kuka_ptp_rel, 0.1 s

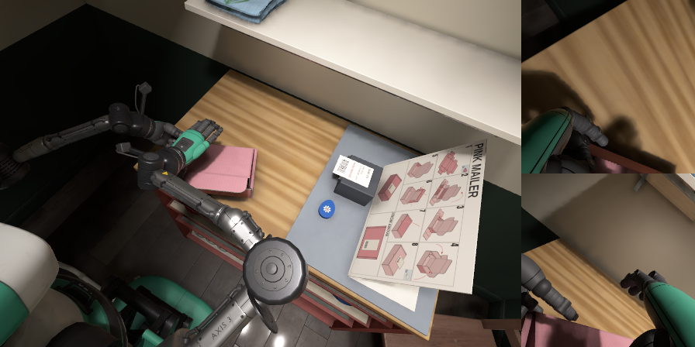R joints 117 25 -102 113 45 -78 95, 545 26 1005, 34 3 -94, 94 4 34, 96, tips 18 -37 106, 21 130 107, 4 130 108, -12 130 104, -31 124 84. L joints 65 49 -54 103 68 -62 131, 603 94 943, 28 -89 -36, -45 -45 77, 49, tips 15 -3 124, 14 -90 126, 7 -44 74, -10 -40 66, -21 -39 59. Torso joints 210. Base. Camera 233 -308 1640, 46 19 -87, 48 -88 6

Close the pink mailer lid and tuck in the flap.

R: PTP_REL {A1 -0.70, A2 0.21, A3 -1.45, A4 1.72, A5 -4.11, A6 -0.60, A7 2.66}
L: PTP_REL {A1 -1.51, A2 1.25, A3 -0.35, A4 1.95, A5 -3.31, A6 3.04, A7 -0.94}
L: GRIP(49.3)
